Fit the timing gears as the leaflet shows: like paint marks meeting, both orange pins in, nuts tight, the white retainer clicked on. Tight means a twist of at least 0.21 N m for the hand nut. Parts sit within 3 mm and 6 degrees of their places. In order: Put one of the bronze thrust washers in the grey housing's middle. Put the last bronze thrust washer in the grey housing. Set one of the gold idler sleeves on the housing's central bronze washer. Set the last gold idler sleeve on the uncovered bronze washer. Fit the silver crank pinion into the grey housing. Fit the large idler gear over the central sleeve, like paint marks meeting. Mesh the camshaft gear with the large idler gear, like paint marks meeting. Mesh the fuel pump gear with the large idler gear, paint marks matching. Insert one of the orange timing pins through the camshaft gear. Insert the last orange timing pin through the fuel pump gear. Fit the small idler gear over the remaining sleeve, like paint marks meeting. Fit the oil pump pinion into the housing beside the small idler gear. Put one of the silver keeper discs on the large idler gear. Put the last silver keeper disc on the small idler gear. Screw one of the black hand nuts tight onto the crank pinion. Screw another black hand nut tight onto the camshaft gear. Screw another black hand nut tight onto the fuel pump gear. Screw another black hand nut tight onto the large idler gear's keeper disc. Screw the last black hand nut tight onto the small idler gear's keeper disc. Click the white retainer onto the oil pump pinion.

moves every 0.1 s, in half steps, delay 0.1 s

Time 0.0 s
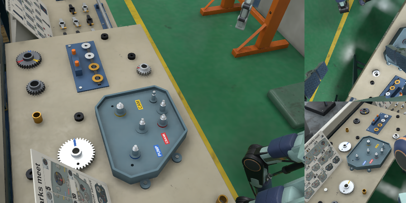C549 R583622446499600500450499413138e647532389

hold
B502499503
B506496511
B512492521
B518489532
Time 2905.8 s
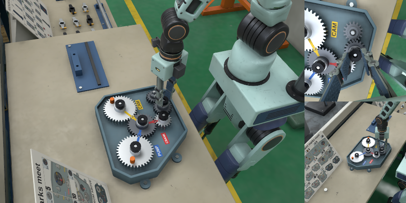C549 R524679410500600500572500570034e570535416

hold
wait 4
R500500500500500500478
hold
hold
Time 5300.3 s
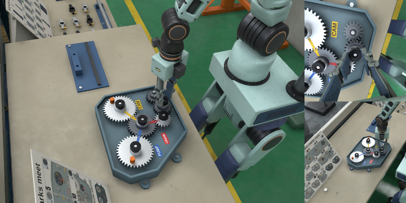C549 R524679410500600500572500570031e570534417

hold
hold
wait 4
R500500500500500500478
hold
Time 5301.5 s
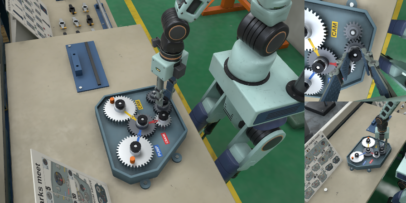C549 R524679410500600500572500570032e570534417

hold
hold
hold
hold
hold
R500500500500500500514
R500500500500500500509
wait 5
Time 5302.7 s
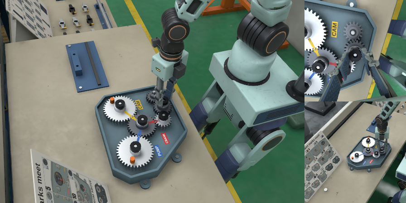C549 R524679410500600500572500570037e570534417

hold
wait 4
R500500500500500500478
hold
hold
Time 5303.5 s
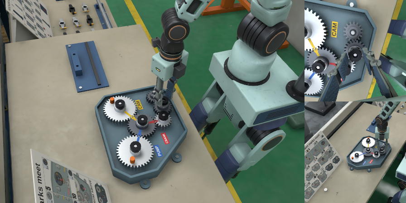C549 R524679410500600500572500570034e570534417

hold
hold
hold
hold
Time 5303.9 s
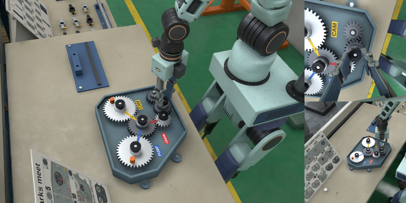C549 R524679410500600500572500570031e570534417

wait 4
R500500500500500500515
R500500500500500500509
hold
hold
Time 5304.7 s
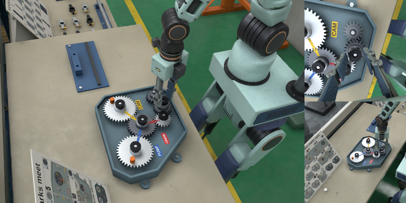C549 R524679410500600500572500570040e570534417

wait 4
R500500500500500500478
hold
hold
hold
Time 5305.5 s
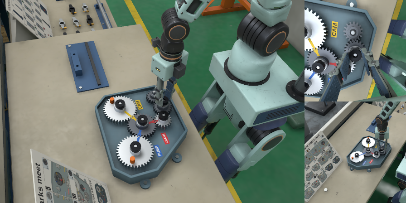C549 R524679410500600500572500570032e570534417

hold
hold
hold
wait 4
R500500500500500500514
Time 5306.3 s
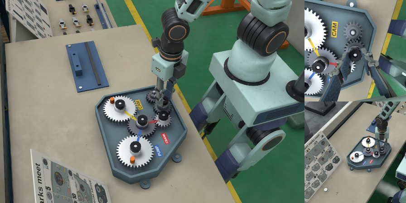C549 R524679410500600500572500570031e570534417

R500500500500500500509
hold
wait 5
R500500500500500500478
hold
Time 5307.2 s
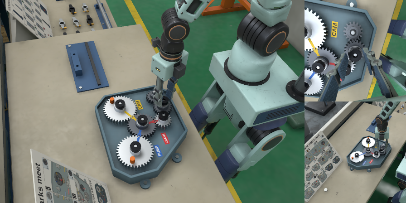C549 R524679410500600500572500570041e570534417

hold
hold
hold
hold
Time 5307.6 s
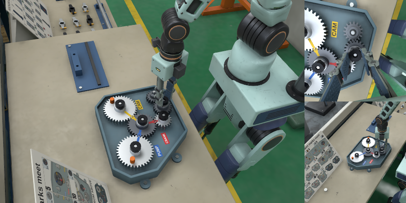C549 R524679410500600500572500570032e570534417

hold
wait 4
R500500500500500500514
R500500500500500500509
hold
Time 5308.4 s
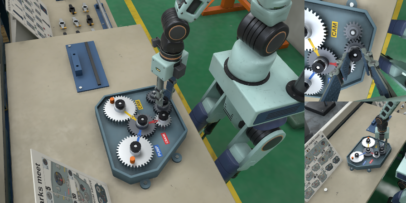C549 R524679410500600500572500570032e570534417

hold
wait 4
R500500500500500500478
hold
hold
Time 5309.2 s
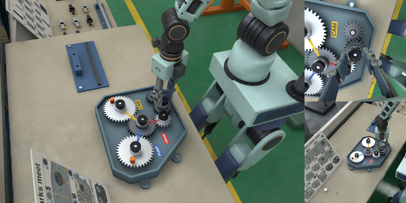C549 R524679410500600500572500570038e570534417

hold
hold
hold
hold
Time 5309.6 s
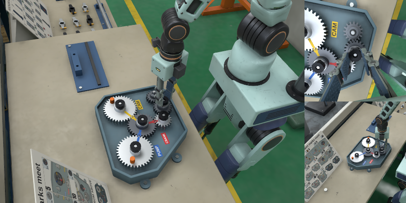C549 R524679410500600500572500570031e570534417

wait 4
R500500500500500500514
R500500500500500500509
hold
hold
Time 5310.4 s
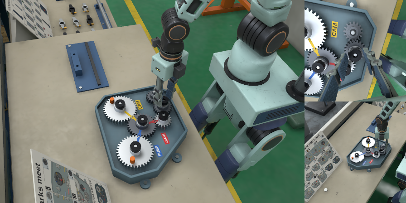C549 R524679410500600500572500570040e570534417

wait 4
R500500500500500500478
hold
hold
hold
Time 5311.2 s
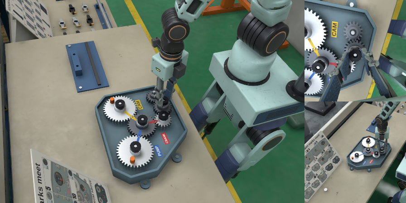C549 R524679410500600500572500570032e570534417

hold
hold
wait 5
R500500500500500500515
R500500500500500500509
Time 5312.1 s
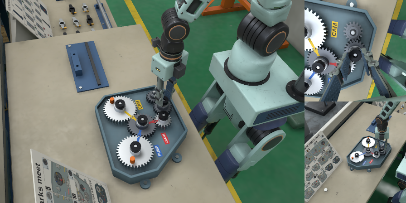C549 R524679410500600500572500570031e570534417

hold
hold
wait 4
R500500500500500500478
hold
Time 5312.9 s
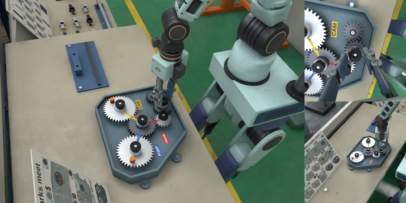C549 R524679410500600500572500570041e570534417

hold
hold
hold
hold
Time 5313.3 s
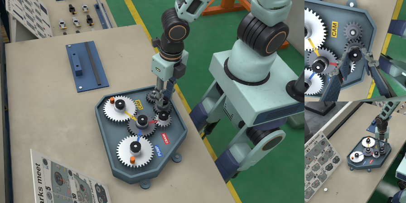C549 R524679410500600500572500570032e570534417

hold
hold
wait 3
R500500500500500500515
R500500500500500500509
